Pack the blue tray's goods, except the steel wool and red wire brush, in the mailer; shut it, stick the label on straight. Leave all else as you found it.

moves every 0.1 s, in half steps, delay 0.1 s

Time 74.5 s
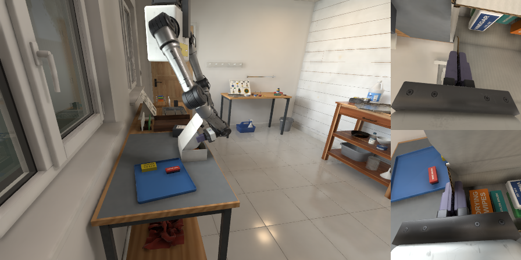C520 R505614513408533480479498598002e501543485 L498618568426566487516498401002e516547643

hold
L502500501501500498522
hold
hold
hold
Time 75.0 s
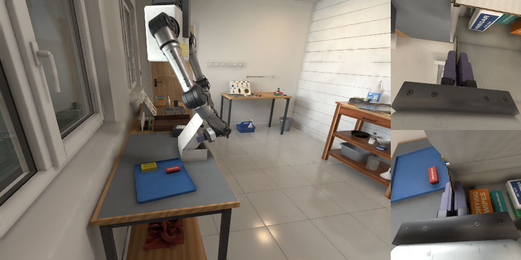C520 R505614513408533480479498598002e501543485 L497618568427567487516498401011e516547644

hold
L500500500500500500500
L508492503
L523476506500498500500
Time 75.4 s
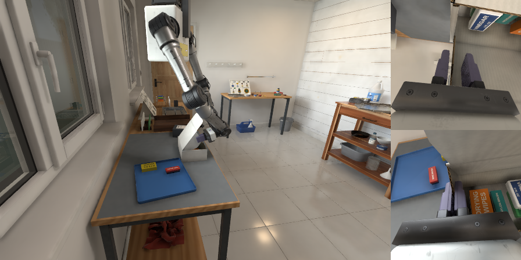C520 R505614513408533480479498598002e501543485 L498617568427567487516498401024e516547643

L542460507
L555452504501500498500
L563444493501500496500
L564436481502498494500
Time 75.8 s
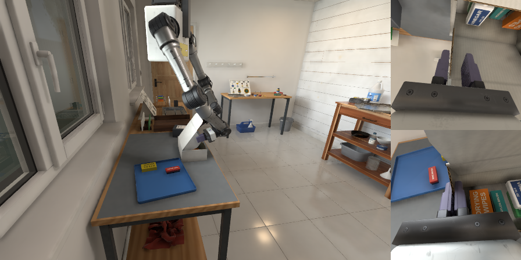C520 R505614513408533480479498598002e501543485 L507609569428568487516498401024e520544646

L550426466503498492500
L526416452503498492500
L501412445503498492500
L487412445503498492500
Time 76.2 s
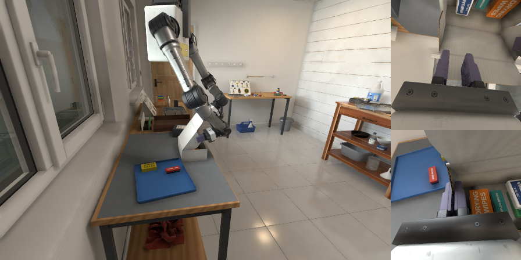C520 R505614513408533480479498598002e501543485 L515593561432572487518499402024e528540645

L476418443502500494500
L460428438501500496500
L446450437501498496500
L431476441502498497500
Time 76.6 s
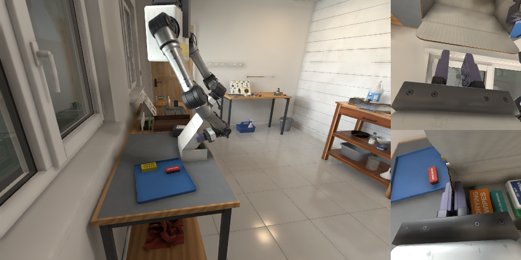C520 R505614513408533480479498598002e501543485 L509576548436576487519499402024e532540637

L441508455
L467536477
L501546496
L518538505
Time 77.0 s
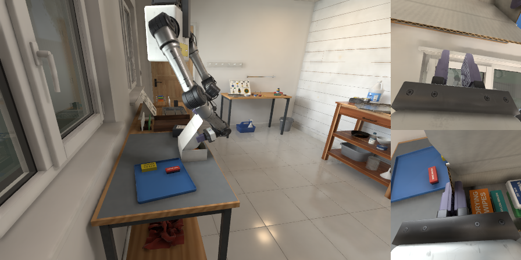C520 R505614513408533480479498598002e501543485 L500580541437576488519500402024e528543628

L523522506
L515510503
hold
hold
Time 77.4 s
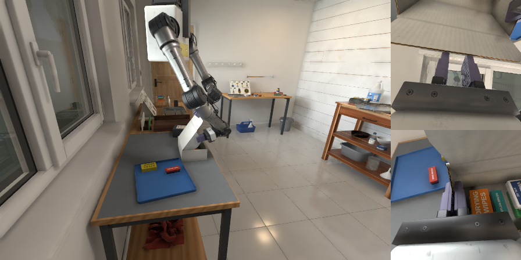C520 R505614513408533480479498598002e501543485 L503584541436576488519500402024e528543628

hold
R502500501500500500540
R502500501500500500540e509496501
R503500502500500500540e513494499
R503500502502500501540e511494498
R502500501502500501540e508496498
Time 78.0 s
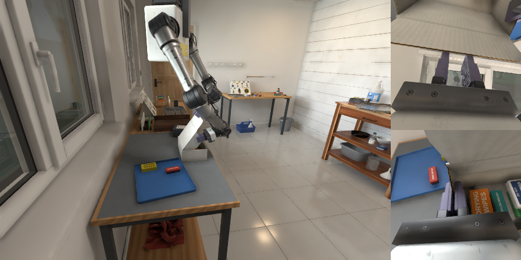C520 R505614513408533480479499598006e502543485 L503584541437576488519500402024e528543628

R500500500500500500540e508494498
R501500498500500500540e508492498
R504498501500500500540e512492501
R520492506500498500540e524488507
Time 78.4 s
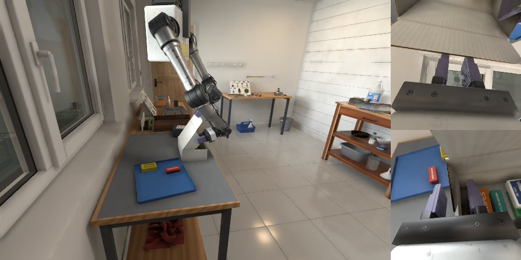C520 R505614513407532481479498598042e504542484 L503584541436576488519500402024e528543628

R540484508501498498540e537482513
R554482491502492494534e547470503
R554484467505486489500e550460483 L502500501
R545488441509480484500e541458458 L509506501
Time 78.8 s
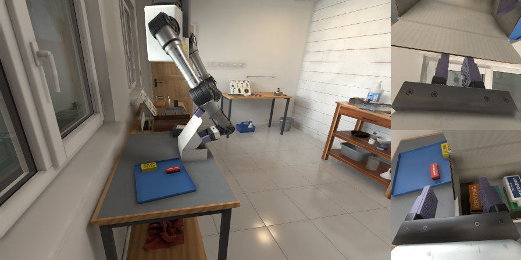C520 R512612514409534478476498597078e511538486 L503584541436576488519500402024e528543628

R535492424512476479500e523460438 L517512504
R527496419511472476500 L522516503
R520496424511472476500 L521518505
R510494439511472476500 L521518505
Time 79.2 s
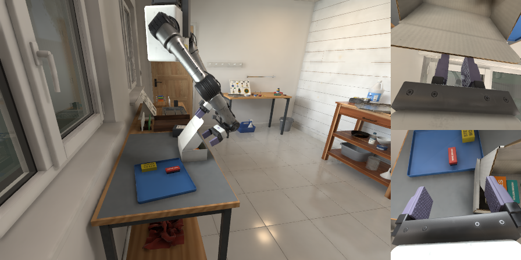C520 R520610499419548467459495591094e517529475 L506586542436576488519500402024e529543629

R498490450511472476500 L519518504
R482488466513472477500 L520518502
R473486476511472476500 L519520504
R460484487511472476500 L519520504
